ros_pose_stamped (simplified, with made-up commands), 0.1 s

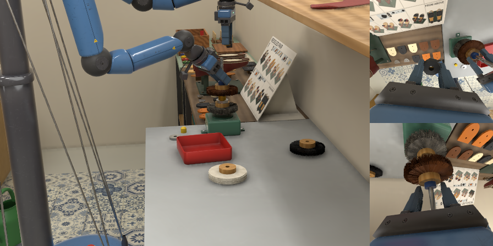R 600 -85 203, 69 17 -71, -24 97 0, 46. L 680 77 312, 0 0 -100, -54 -84 0, 38. Base. Camera -56 -1913 682, 25 91 -32, 96 -28 -4
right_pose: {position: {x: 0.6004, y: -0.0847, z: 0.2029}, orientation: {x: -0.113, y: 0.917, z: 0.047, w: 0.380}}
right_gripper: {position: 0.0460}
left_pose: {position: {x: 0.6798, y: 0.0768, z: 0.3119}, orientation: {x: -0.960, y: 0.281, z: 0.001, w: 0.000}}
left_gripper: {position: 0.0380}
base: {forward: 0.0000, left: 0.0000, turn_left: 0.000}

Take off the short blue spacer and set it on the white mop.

right_pose: {position: {x: 0.6000, y: -0.0848, z: 0.2029}, orientation: {x: -0.113, y: 0.917, z: 0.047, w: 0.381}}
right_gripper: {position: 0.0060}
left_pose: {position: {x: 0.6794, y: 0.0765, z: 0.3125}, orientation: {x: -0.960, y: 0.281, z: 0.001, w: 0.000}}
left_gripper: {position: 0.0285}
base: {forward: 0.0000, left: 0.0001, turn_left: 0.000}
